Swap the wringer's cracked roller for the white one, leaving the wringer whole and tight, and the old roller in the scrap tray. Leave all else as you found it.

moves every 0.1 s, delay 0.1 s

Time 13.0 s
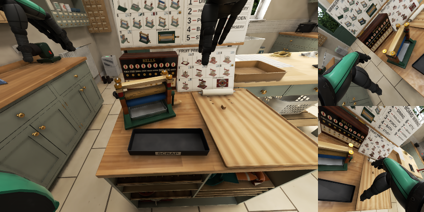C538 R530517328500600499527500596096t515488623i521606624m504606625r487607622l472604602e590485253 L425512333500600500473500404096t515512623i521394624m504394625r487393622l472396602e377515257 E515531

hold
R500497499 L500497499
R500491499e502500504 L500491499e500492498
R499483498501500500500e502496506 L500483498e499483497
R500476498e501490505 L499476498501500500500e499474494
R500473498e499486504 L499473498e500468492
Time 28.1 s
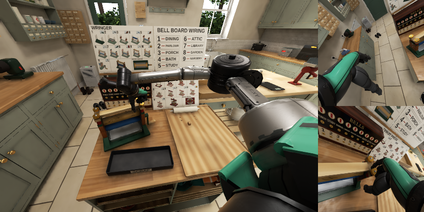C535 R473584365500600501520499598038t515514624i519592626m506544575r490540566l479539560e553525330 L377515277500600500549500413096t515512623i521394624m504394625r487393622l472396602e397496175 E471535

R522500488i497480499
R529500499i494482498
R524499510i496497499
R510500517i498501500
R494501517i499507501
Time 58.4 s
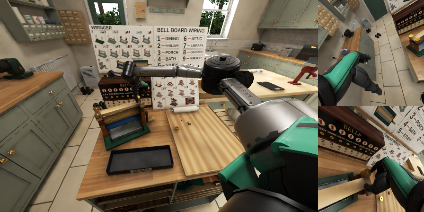C535 R472584388500600500521500598024t515520625i515575625m506543574r490540566l479539559e546526331 L377514277500600500549500413096t515512623i521394624m504394625r487393622l472396602e397496176 E471535

Rt500504500i500501500
Rt499504500i500501500
Rt499504500
Rt500505500
Rt500505500
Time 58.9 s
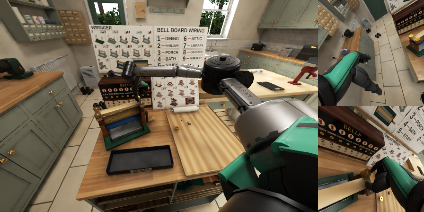C535 R472584388500600500521500598019t515526625i515575625m506543574r490540566l479539559e546526331 L377514277500600500549500413096t515512623i521394624m504394625r487393622l472396602e397496176 E471535

Rt500505500
Rt500504500
Rt500504500
Rt500504500
Rt500504500
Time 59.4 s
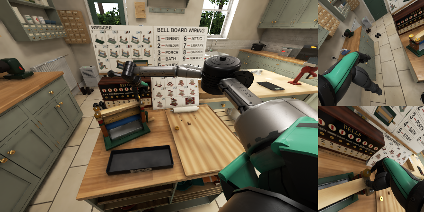C535 R472584388500600500521500598011t515533625i515575625m506543574r490540566l479539559e546526331 L377514277500600500549500413096t515512623i521394624m504394625r487393622l472396602e397496176 E471535

Rt500504500
Rt500504500
Rt500504500
Rt500504500
Rt500504500
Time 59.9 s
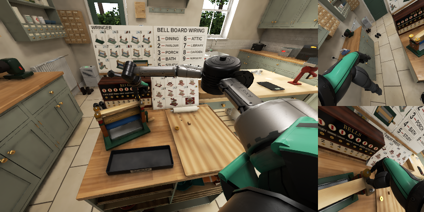C535 R472584388500600500521500598005t515539625i515575625m506543574r490540566l479539559e546526331 L377514277500600500549500413096t515512623i521394624m504394625r487393622l472396602e397496176 E471535

hold
Rt500503498i501495499r500500499
Rt500507497i501490499m500500497r500500497l500501498
Rt501507496l501500497
Rt501502499i501495500m500500497r500500497
Rt502502499i501495499m500500497r500500497l501500498
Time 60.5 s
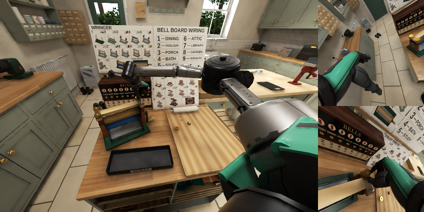C535 R472584388500600500521500598000t515545622i515572625m506543571r490540563l479539557e546526331 L377514277500600500549500413096t515512623i521394624m504394625r487393622l472396602e396496176 E471535

Rt502503499i501494498m500500497l500500498
Rt502505498i501492498m500500497r500500497l500500498
Rt501504499i500493499
Rt500501500i500498500m500500501r500500501l501500500
Rt500499500i500501500m500500502l500500501
Rt500498500i500502500
Rt501497500i501502500l500500501
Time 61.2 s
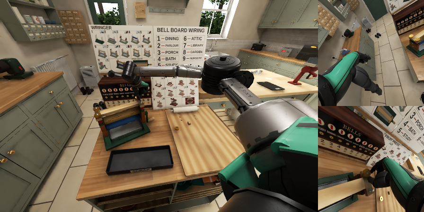C535 R472584388500600500521500598000t514544623i515572625m506543569r490540561l479539555e546526331 L377514277500600500549500413096t515512623i521394624m504394625r487393622l472396602e396496176 E471535

Rt501496500i501502500
Rt501491501i501505500m500500501r500500501l501500501
Rt500478502i500512500m500500503r500500502l500500502
Rt500476502i500514500m500500504
Rt500481501i499507500r500500502l500500502
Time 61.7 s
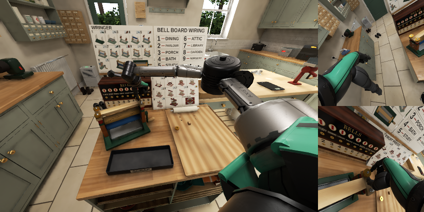C535 R472584388500600500520500598019t515529624i516583625m506543571r490540563l479539557e546526331 L377514277500600500549500413096t515512623i521394624m504394625r487393622l472396602e397496176 E471535

Rt500490500i499500500r500500502l500500502
Ri499495500m500500501r500500502
Ri500495500
Ri500495500
R500498500i500495500
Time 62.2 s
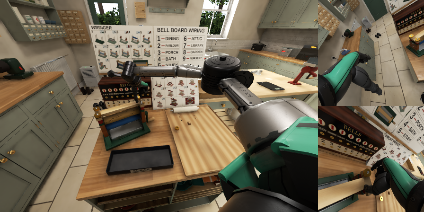C535 R472584388500600500521500598033t515515624i515583625m506543574r490540566l479539559e546526331 L377514277500600500549500413096t515512623i521394624m504394625r487393622l472396602e397496176 E471535

R500490500i500497500
R500483501500501500500
R499486502500507500500
R499493502500513500500
R498498502500517500500
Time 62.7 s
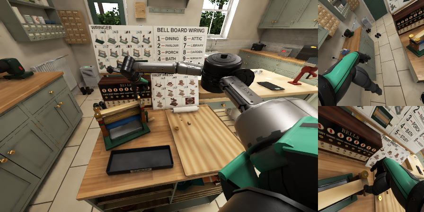C535 R471579389500600500527500596032t515515624i515580625m506543574r490540566l479539559e543525331 L377514277500600500549500413096t515512623i521394624m504394625r487393622l472396602e396496176 E471535

R498499502500518500500
R498499502500519500500
R499499503500519500500
R499500503500518500500
R498500503500518500500
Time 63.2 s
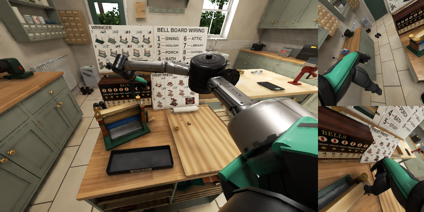C535 R471578390499600500557500582032t515515624i515580625m506543574r490540566l479539559e532526329 L377514277500600500549500413096t515512623i521394624m504394625r487393622l472396602e397496176 E471535

R498500503500518500500
R498500503500519500500
R498500503500519499500
R498500502500517499500
R499500501500510500500
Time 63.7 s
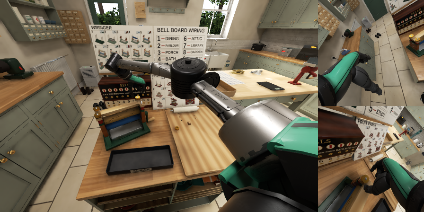C535 R470578391500600500581500558032t515515624i515580625m506543574r490540566l479539559e516529324 L377514277500600500549500413096t515512623i521394624m504394625r487393622l472396602e397496176 E471535

hold
hold
hold
hold
hold
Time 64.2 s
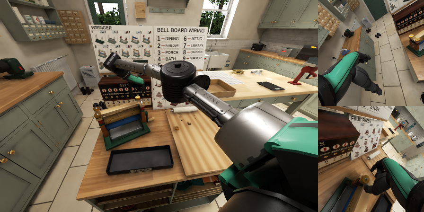C535 R470578392499600500584501554032t515515624i515580625m506543574r490540566l479539559e514529323 L377514277500600500549500413096t515512623i521394624m504394625r487393622l472396602e396496176 E471535

hold
R500507499500501499500
R501515498
R501517498
R501512499
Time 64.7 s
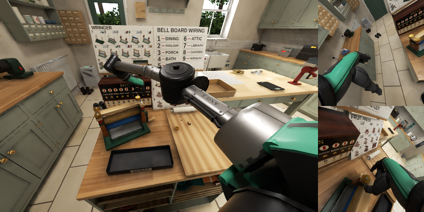C535 R470582391500600500585500553032t515515624i515580625m506543574r490540566l479539559e514531323 L377514277500600500549500413096t515512623i521394624m504394625r487393622l472396602e397496176 E471535

R500506500
R500502500
hold
hold
Rt500504500i500495500
hold
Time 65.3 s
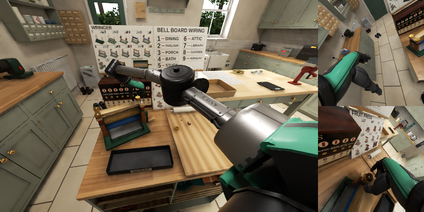C535 R470585391500600500585500553032t515515624i515580625m506543574r490540566l479539559e514532323 L377514277500600500549500413096t515512623i521394624m504394625r487393622l472396602e397496176 E471535

Rt500504500i500495500
Rt500504500i500495500
Rt500504500i500495500
Rt500504500i500495500
Rt500504500i500495500
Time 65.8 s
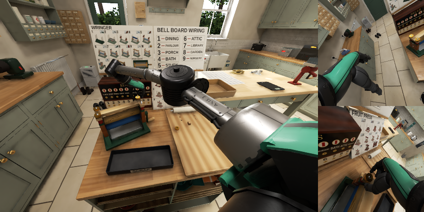C535 R470585391500600500585500553022t515521624i515572625m506543574r490540566l479539559e514532323 L377514277500600500549500413096t515512623i521394624m504394625r487393622l472396602e397496176 E471535

Rt500504500i500495500
Rt500504500i500495500
Rt500504500i500495500
Rt500500499i500495500
Rt500509498i501491498m500500499r500500499l500500499
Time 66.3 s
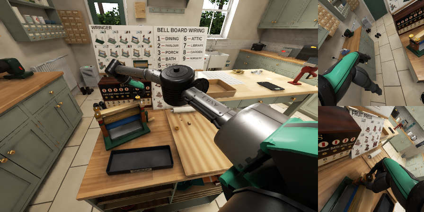C535 R470585391500600500585500553014t515525624i515565626m506543574r490540565l478539559e514532323 L377514277500600500549500413096t515512623i521394624m504394625r487393622l472396602e397496176 E471535

Rt502518495i503483494m500500497r500500497l501500498
Rt502526492i504476490l501500497
Rm500500497r500500497
Rt503527491i504476490m500500497r500500497l501501497
Rt503528490i505474489m500500497
Rm500500497r500500497l500500498
Rm500500497r500500497l500500498
R500499501501493500500m500500497l500500498
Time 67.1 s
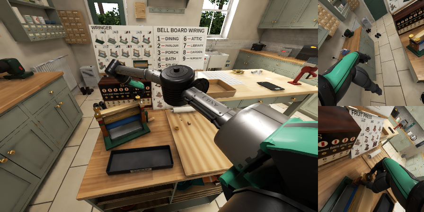C535 R470585391500600500585500553011t515527624i515564625m507544568r490540560l479539554e514532323 L377514277500600500549500413096t515512623i521394624m504394625r487393622l472396602e397496176 E471535

R499499501501482500500
R500499501500474500500m500500497r500501498l500501498
R500499501500471500500
R500499500500471500500
R500499500500471500500t498527490m500501499r499502499l500501499
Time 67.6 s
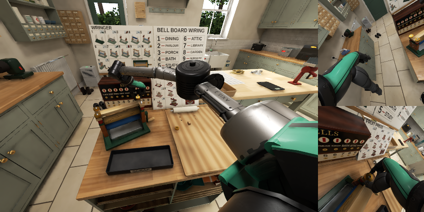C535 R470585391501600500560499580011t519528624i515564625m507544564r491541557l479541551e531528329 L377514277500600500549500413096t515512623i521394624m504394625r487393622l472396602e396496176 E471535

R499499500500471500500
R499499499500471501500
R500499499500471501500t495526491i505473489r500501500
R500499499500471500500
R499499499500477500500
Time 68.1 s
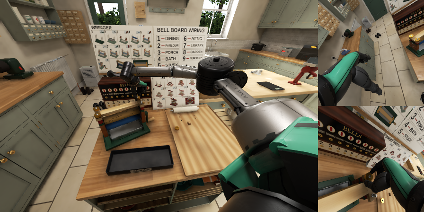C535 R470585391501600501512499599011t519529624i515565625m507544563r490543556l478541551e546527331 L377514277500600500549500413096t515512623i521394624m504394625r487393622l472396602e396496176 E471535

R500499498
R500499498
hold
hold
R501499498499487500500t497524491i505471488
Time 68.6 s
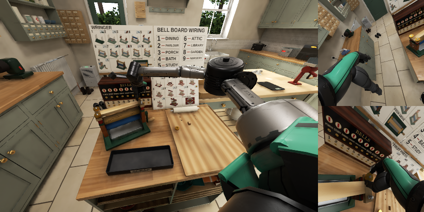C535 R470585391500600501497499600011t517529624i515565625m507544563r490543556l478541551e549527331 L377514277500600500549500413096t515512623i521394624m504394625r487393622l472396602e397496176 E471535

R501499498499474500500
R501499498500468500500
R501499498500468500500
R501499498500468500500t504523492
R501499498499471500500t506523492
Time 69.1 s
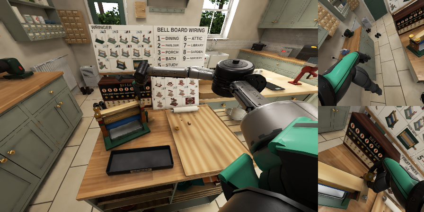C535 R470585391501600501451500587010t510530623i520565626m507545563r490543556l478541551e558530330 L377514277500600500549500413096t515512623i521394624m504394625r487393622l472396602e397496176 E471535

R502499498499481500500t508523492
hold
Rt509523492
hold
R501499498t507518495i500476491
R500499499t502506499i499492498
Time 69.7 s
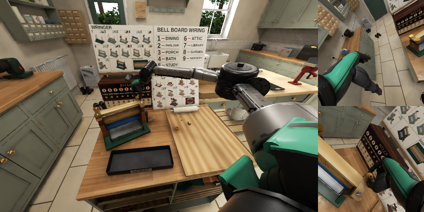C535 R470585391500600501433499574010t511530623i520566626m507545563r490543556l478541551e560531330 L377514277500600500549500413096t515512623i521394624m504394625r487393622l472396602e397496176 E471535

R500499500t499500500i500501500
Rt499499500i499502500
R500499499500503500500t500499499i501502500
R500500500500517500500t500498500i500502500
R500500500499531500500t501493500i500505500m500500502r500499501l500499501
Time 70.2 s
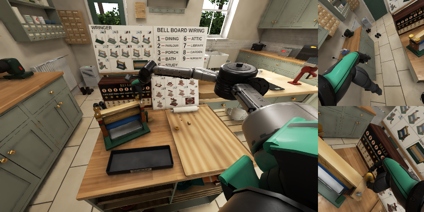C535 R469584392500600501436499577014t510527624i520568626m507545563r490543556l478541551e558530331 L377514277500600500549500413096t515512623i521394624m504394625r487393622l472396602e397496176 E471535

R500500500499539500500t502488501i498512500m500499506r500498504l501497503
R499499500500540500500t503489500i496511499m500498507r500499504l500498505
R499500500500540499500t503492500i496506499m500499507r500499507e468491501
R500500500500538499500m499500505l500500503
R501498500501525499500i498499500m499501504r500499505l500501503
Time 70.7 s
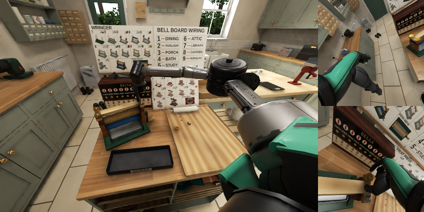C535 R469585392500600500499500600031t514515624i516580625m507543571r490541562l478539555e546527331 L377514277500600500549500413096t515512623i521394624m504394625r487393622l472396602e397496176 E471535

R501499498r500500502
R500499491t501500500r500500502l501500502
R498500484
R491499484
R485499488i500499500l500500501
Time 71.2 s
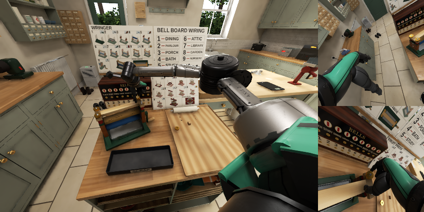C535 R469584388500600501514499599034t515514624i515582626m506544574r490540566l479539559e544526331 L377514277500600500549500413096t515512623i521394624m504394625r487393622l472396602e396496176 E471535

R485500486i501494500
R492500481i501490500
R503499479i501486500
R515499482i499484499
R524499493i499487499
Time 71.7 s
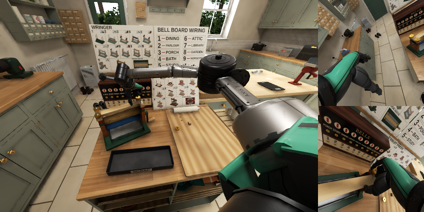C535 R465584381500600501513499599035t515514624i518584626m506544574r490540566l479539559e544525330 L377515277500600500549500413096t515512623i521394624m504394625r487393622l472396602e397496175 E471535

R525499505i499496499
R516501513i499503500
R505501517i499506501
R492500515i499506501
R483499510
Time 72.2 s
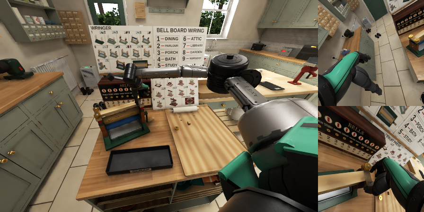C535 R473584384501600500514500599031t515514624i515577625m506544574r490540566l479539559e549525331 L377514277500600500549500413096t515512623i521394624m504394625r487393622l472396602e396496176 E471535

R479499502i500501500
R478499496i502498500
R483499488i503493500
R491499482i503489500
R503499479i502486500
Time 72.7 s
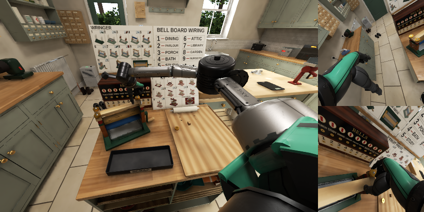C535 R465584384501600501514499599038t515514624i516590625m506544574r490540566l479539559e542526330 L377515277500600500549500413096t515512623i521394624m504394625r487393622l472396602e397496175 E471535

R515499482i500484500
R524499493i499489499
R525499504i499496499
R516501513i498503500
R504501517i498506501
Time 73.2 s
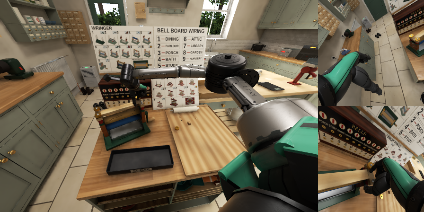C535 R472584381500600501514499599029t515514624i517572625m506544574r490540566l479539559e550525331 L377514277500600500549500413096t515512623i521394624m504394625r487393622l472396602e396496176 E471535

R492500515i499506501
R484499509
R486499504i500502500
hold
Ri502495500
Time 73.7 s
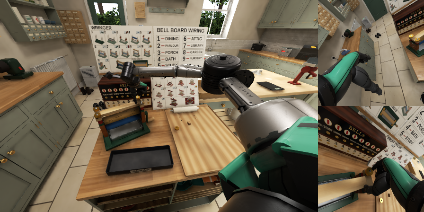C535 R469584387501600500514500599035t515514624i514584625m506544574r490540566l479539559e545526331 L377514277500600500549500413096t515512623i521394624m504394625r487393622l472396602e396496176 E471535

Ri502494500
R496499498i502493500
R490499496i502492500
R483499493i503491500
R484499487i503489499
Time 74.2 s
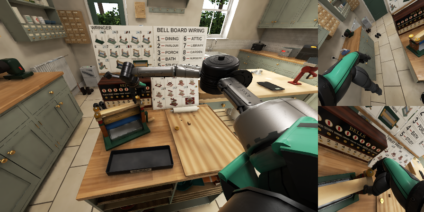C535 R468584386501600501515499599036t515514624i514586625m506544574r490540566l479539559e542526330 L377514277500600500549500413096t515512623i521394624m504394625r487393622l472396602e396496176 E471535

R491499481i502486499
R504499479i500485499
R515499483i500488499
R522499494i499497500
R522499504i498505501
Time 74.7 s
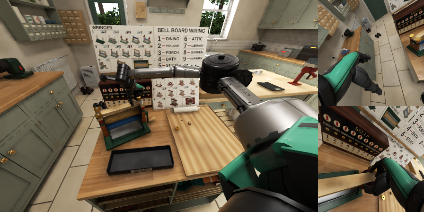C535 R467584380501600501514499599029t515514624i517572625m506544574r490540566l479539559e546525331 L377515277500600500549500413096t515512623i521394624m504394625r487393622l472396602e397496176 E471535

R515500513i498508501
R504500516
R492500514
R484499509
R479499503i501501500
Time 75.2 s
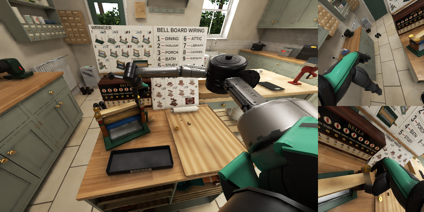C535 R472584385501600500514500599032t515514624i514578625m506544574r490540566l479539559e549526331 L377514277500600500549500413096t515512623i521394624m504394625r487393622l472396602e396496176 E471535

R477499497
R482500488i503493500
R491499482i502489500
R503499479i501487500
R515499482i499485500
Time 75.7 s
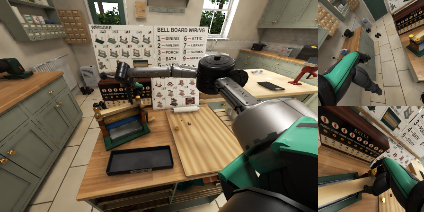C535 R465584382501600501513499599036t515514624i517586625m506544574r490540566l479539559e544526330 L377515277500600500549500413096t515512623i521394624m504394625r487393622l472396602e397496175 E471535

R524499493i499490499
R525499504i498497500
R516500513i499502500
R504501517i499505500
R492500514i499505500
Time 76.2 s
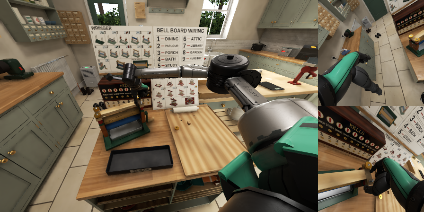C535 R473584383500600501514499599030t515514624i516574625m506544574r490540566l479539559e550526331 L377514277500600500549500413096t515512623i521394624m504394625r487393622l472396602e396496176 E471535

R483499509i500505500
R478498503
R478499496
R483500488i503494501
R492500482i502490501
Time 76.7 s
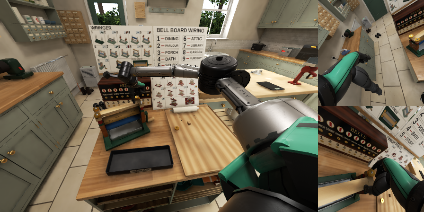C535 R466584386501600500514500599037t515514624i514588625m506544574r490540566l479539559e542526330 L377514277500600500549500413096t515512623i521394624m504394625r487393622l472396602e396496176 E471535

R503499479i501487500
R514499482i499484500
R523499493i499487499
R526499504i498495500
R517500513i498501500
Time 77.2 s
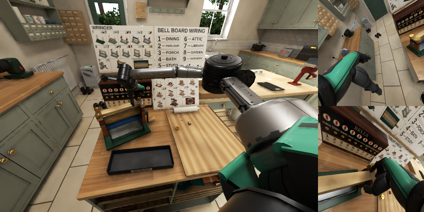C535 R470583380501600501513499599029t515514624i517573625m506544574r490540566l479539559e550526331 L377515277500600500549500413096t515512623i521394624m504394625r487393622l472396602e397496176 E471535

R505501517i498505500
R492500514i499506500
R483499509i500505500
R478499503i501503500
R478499496
